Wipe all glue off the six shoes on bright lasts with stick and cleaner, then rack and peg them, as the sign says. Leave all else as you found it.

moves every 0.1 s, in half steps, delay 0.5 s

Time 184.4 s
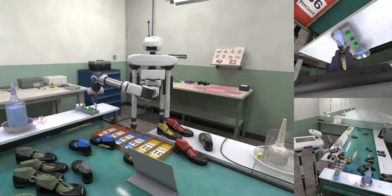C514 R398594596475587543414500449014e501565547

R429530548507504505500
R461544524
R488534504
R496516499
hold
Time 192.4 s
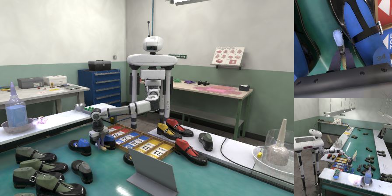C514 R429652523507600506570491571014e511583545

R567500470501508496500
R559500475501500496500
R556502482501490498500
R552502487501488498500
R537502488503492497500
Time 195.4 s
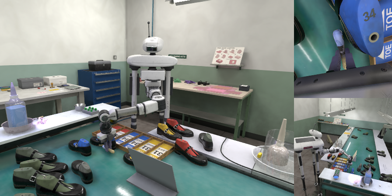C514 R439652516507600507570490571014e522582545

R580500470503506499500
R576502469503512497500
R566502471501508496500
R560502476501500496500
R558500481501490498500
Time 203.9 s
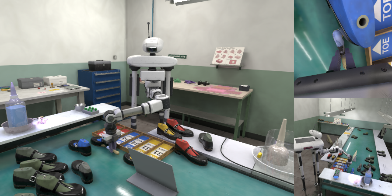C514 R451652512505600505567493574014e529580546

R376504558499504502500
R435502542
R497498518
R547496494500498500500
R570498479
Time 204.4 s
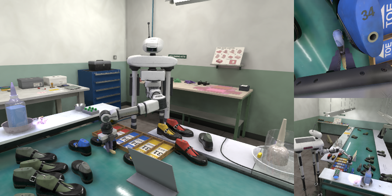C514 R441652515507600507570490571014e523581545

R581500471503506497500e561504502
R580502468503512497500e558506505
R569502470
R563502474501500498500
R560502482501492496500
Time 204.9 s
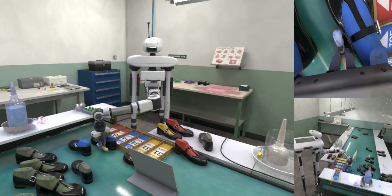C514 R433652521505600505569492572014e514581545

R558502488501488496500
R541502488
R514502490
R453502510501510498500
R394502533500514500500
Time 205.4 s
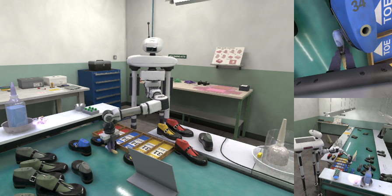C514 R449652513505600506569492572014e527581546

R364502554
R376504556
R435502542
R499500521
R547496494
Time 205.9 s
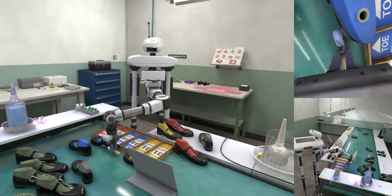C514 R448652512506600507568491573014e529581546

R570498479
R581500471501506496500
R580502468501512496500
R571502471501508496500
R563502474501500498500
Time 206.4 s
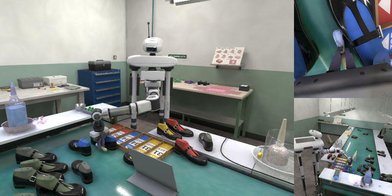C514 R429653522506600506570491571014e512582545

R560502482501492496500
R556500487501490496500
R541502488501494496500
R522500487501500498500
R487486489501498503500
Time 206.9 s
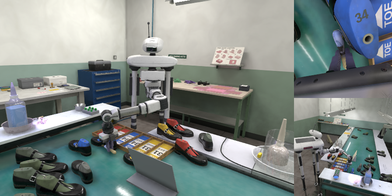C514 R446652514505600506570492571014e525581546

R457468490500492506500
R428452492501486509500
R414442491500484513500
R409438492497484514500
R414442491498484512500
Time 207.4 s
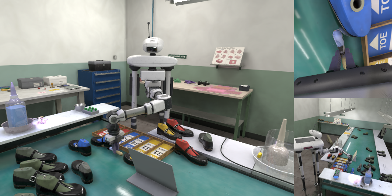C514 R455652510506600506565491575014e532581547

R430454493498486510500
R450468496500490506500
R475484497499494504500
hold
hold
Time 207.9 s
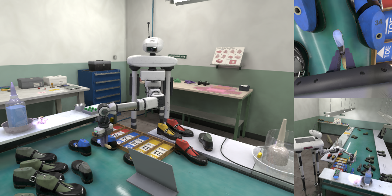C514 R435639508496600506556497583014e520577545

hold
hold
R501520513500508496500
R504544529500516489500
R506568547500524483500
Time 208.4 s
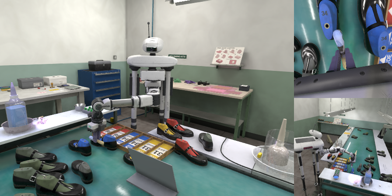C514 R426633507491599505551500586014e512575545

R507580556501530481500
R506576553498528482500
R506558541499522487500
R516530525498512493500
R533508510
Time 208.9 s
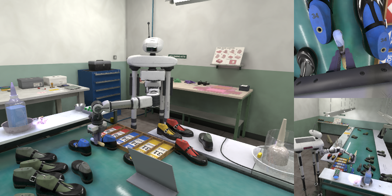C514 R427639511496600505557498582014e512576545

R568498485
R594498467
R577500465e555506501
R530500477
R475500497501500498500
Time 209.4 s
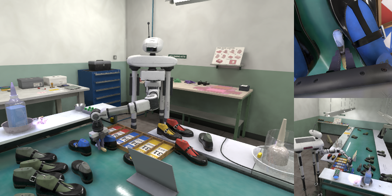C514 R430653521509600503570492571014e510581545

R441500514
R426502532
R432504539500502500500
R468502529
R514498509
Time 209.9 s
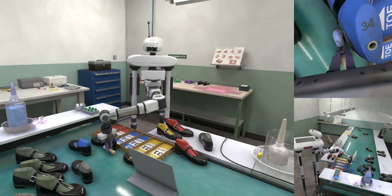C514 R443653515508600504570491571014e522581545

R565496482
R594498465
R577500465
R533500476
R480500497
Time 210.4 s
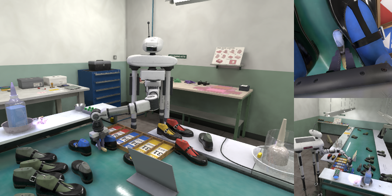C514 R430653522509600503570492571014e510581545

R443500515500498500500
R426502532
R432504539500500500500
R469502527500502500500
R514498509
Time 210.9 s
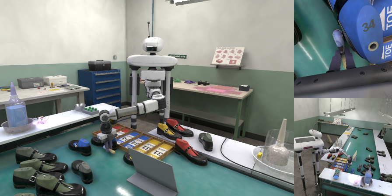C514 R443653515509600504570491571014e522580545

R565496482
R594498467
R577500465
R534498472
R489486479501496503500
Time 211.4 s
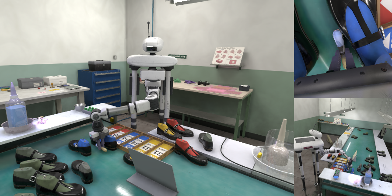C514 R430653522509600504570491571014e510581545

R462468482502484511500
R444452479502474518500
R436448476501470520500
R441454480500474517500
R458466486500480513500
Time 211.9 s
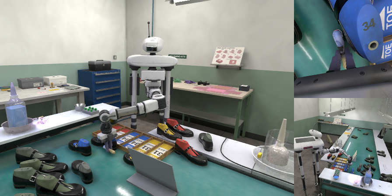C514 R443652515508600504570491571014e522580545

R478482492
R493494497499496502500
hold
hold
R496474505500492500500
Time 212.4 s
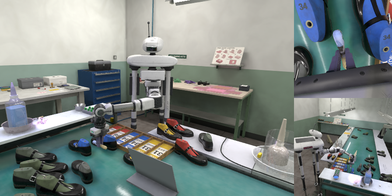C514 R429641509493600506554499584014e515578545

R486448514500482500500
R463432535500456500500
R440438557501430498500
R430448568500414496500
R428462571500410496500
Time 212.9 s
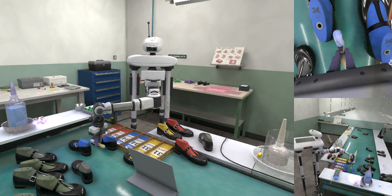C514 R427639509492599505550500586014e514578545

R428472571501408498500
R428474571501406498500
R428474573503406497500
R428476573503408497500
R430476574503408499500
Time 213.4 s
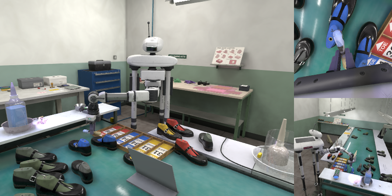C514 R415624521492600500500500600014e508568546

R430476574503408499500
R428476573503408499500
R428476573504406500500
R428474573504406501500
R428474573504408501500
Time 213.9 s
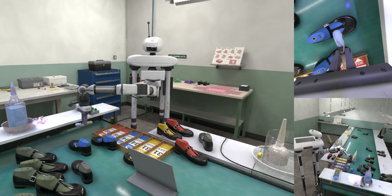C514 R397618540497600497427500568014e491560550

R427476575504408501500
R427482575504408501500
R428494573503408503500
R432508568503414503500
R449532549503436503500
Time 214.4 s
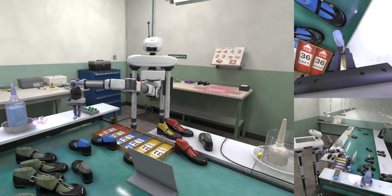C514 R381612557500600498400500500014e471555560

R470548529501462503500
R488546510
R496530505500494500518
R500516500
hold
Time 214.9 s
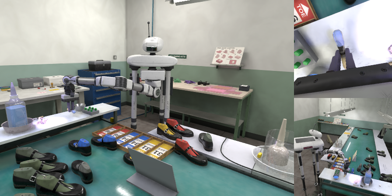C514 R361610578499600501435500424014e453554574

hold
hold
hold
hold
hold
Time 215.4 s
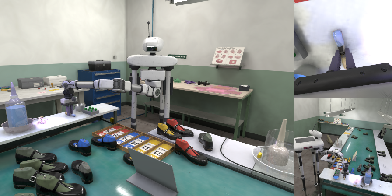C514 R358618581498600501445500417019e450558576

R500476500
R503454499500506500500
R513450483500528500500
R523464466500552500540
R532480448500574500540
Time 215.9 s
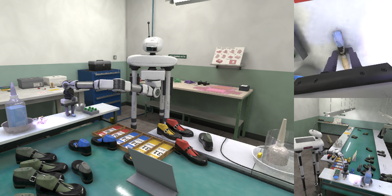C514 R358618581498600501445500417032e450558576

R539492442500588500540
R542500439499594497540
R542502439498594499534
R540504438498594499500
R541506436498594499500
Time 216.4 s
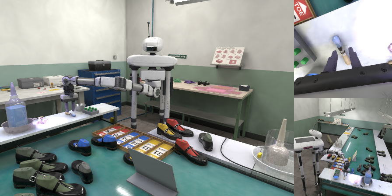C514 R361609576498600501426500433032e452555575

R540506438500594500500
R542506439500594500500
R542506439498594499500
R540506438498594499500
R540508438500594500500
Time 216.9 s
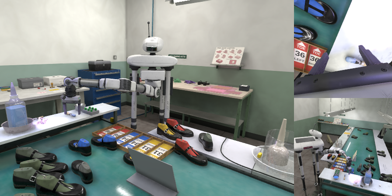C514 R372609560500600501400500510086e461556566

R540508438500594500500
R540508438500594500500
R540510438498594499500
R540520438498594499500
R540534440500592500500
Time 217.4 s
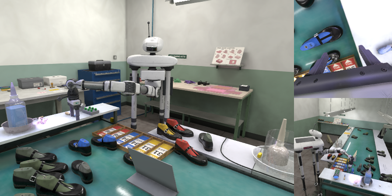C514 R382611544500600501441500580086e470559559

R539556442500588500500
R534576449500578500500
R521580467500550500500
R509566486500524500500
R501538498
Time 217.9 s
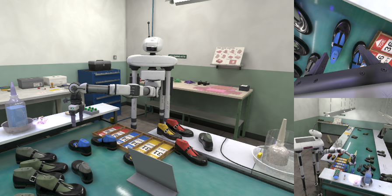C514 R392614528501600500520500598086e478562555

hold
hold
hold
R500518500
R500540500
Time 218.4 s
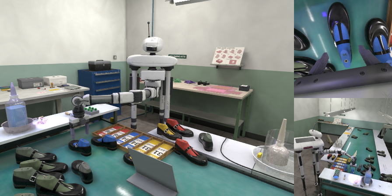C514 R398631519500600500562500578086e483572551

R500562500
R500566500
R500556500
R500540500500500500460
R500524500500500500460
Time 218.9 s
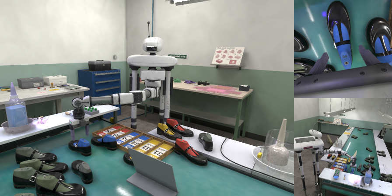C514 R398634519500600500562500578086e483573551

R500512500500500500460
R500504500500500500460
R500502500500500500460
R500500500500500500490
R500500500500500500490
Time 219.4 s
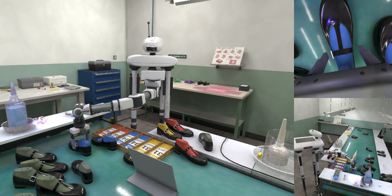C514 R398648519500600500562500578086e482580551

R500500500500500500490
hold
hold
hold
hold
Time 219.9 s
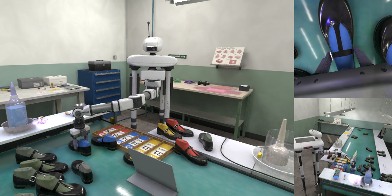C514 R398649519500600500562499578062e482581551

R500490500
R500478500
R500452500
R504428501499498502500
R515396506499492502500
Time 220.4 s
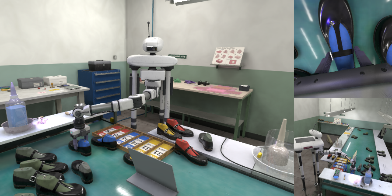C514 R398649519500600500562499578062e482581551

R536384511500482500500
R568394523500466500500
R596424534500452500500
R617456542502442501500e632472485
R626480545502438501500e635482493
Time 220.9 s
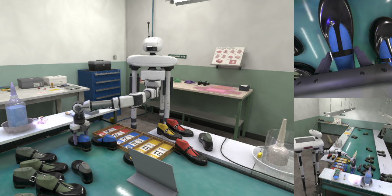C514 R399639519500600500561500579062e483577550

R632496547503436499500
R632498547503436499500
R630498547502436501500
R630498547502434501500
R630498547502434501500
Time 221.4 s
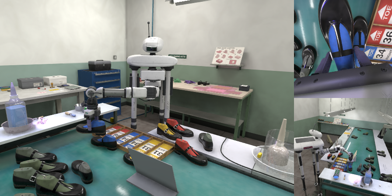C514 R417619525500600499533501594062e505564547

R630500547502436501500
R630508547502436501500
R624520544502438501500
R607548538503446499500
R585574530501458498500
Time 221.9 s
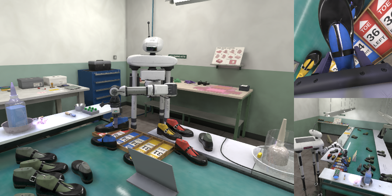C514 R454619537500600500471500596062e540559551

R551580517500474500500
R522564508
R506534502
R499510502500500500500
hold
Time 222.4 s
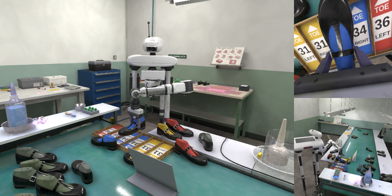C514 R484626548500600501427499569062e570557568

hold
R500512500
R498528499500502500500
R497536501
R497536501499502502510
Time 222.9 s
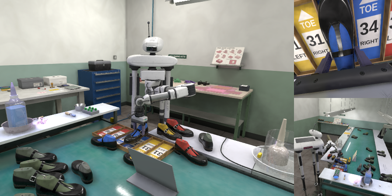C514 R489638549500600501422499563062e576563571

R500522500499500502509
hold
R500498500
hold
hold
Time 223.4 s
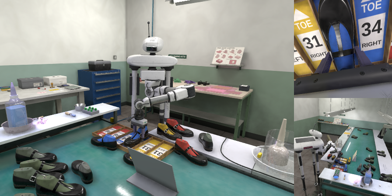C514 R489644549500600501422499563062e575565570

hold
hold
hold
R500464500e502490505
R500430496500504500500
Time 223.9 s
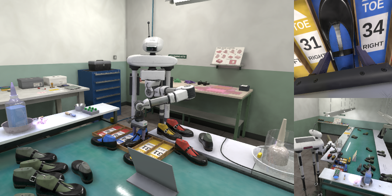C514 R489646549499600501422499563071e575567570

R502414471500520500500
R505422440500540500507
R506450404500562500500
R508480381498578499500
R508504371498586499500
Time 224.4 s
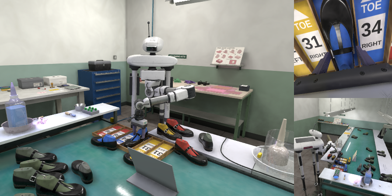C514 R489644549499600501422499563071e575566570

R509514367499588497500
R509518369499588497500
R509518369498588499500
R508516371498588499500
R510516378498582499500
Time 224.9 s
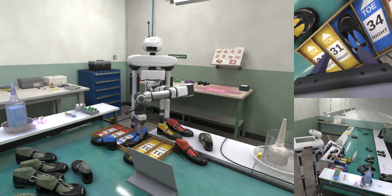C514 R490628528499600500461499592078e572563569

R507514400498566499500
R506512427498548499500
R502506460498528499500
hold
hold
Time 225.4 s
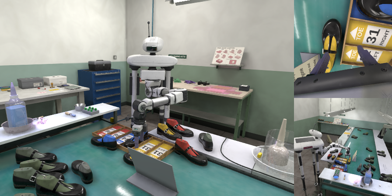C514 R491632495500600501537499593078e559570558

R501502498
hold
R500504500
R498518499
R499538497
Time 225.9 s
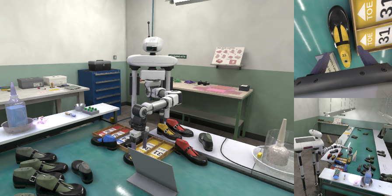C514 R492634483500600501563499578078e549573552

R499556497
R501564498
R500556500
R500540500500498500460
R500524500500498500460
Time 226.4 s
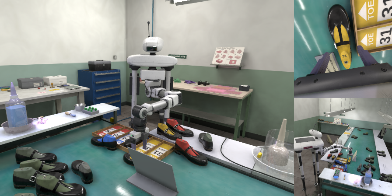C514 R492635482500600500562500578078e549574552

R500512500500500500460
R500504500
R500500500500500500460
R501500498500500500490
R500500500497500501490
